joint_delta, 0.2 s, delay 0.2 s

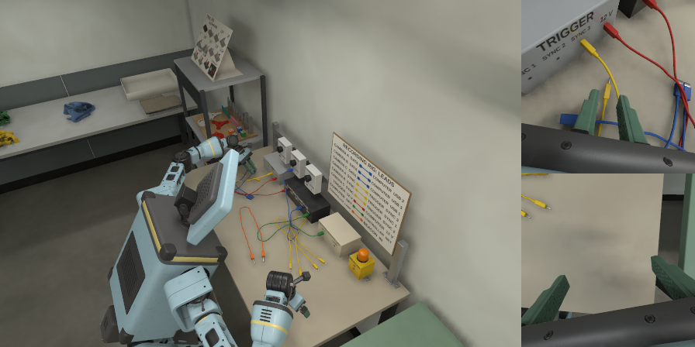R joints 129 92 -72 137 97 -89 31, 385 -372 148, 33 9 -94, 26 -97 0, 110. L joints 123 64 -91 57 128 -72 -69, 628 497 65, 36 -53 -77, -82 -57 0, 25. Torso joints 305. Base. Camera 12 -962 1310, 32 71 -63, 89 -44 -4

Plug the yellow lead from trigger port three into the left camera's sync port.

L467485506497504526488500
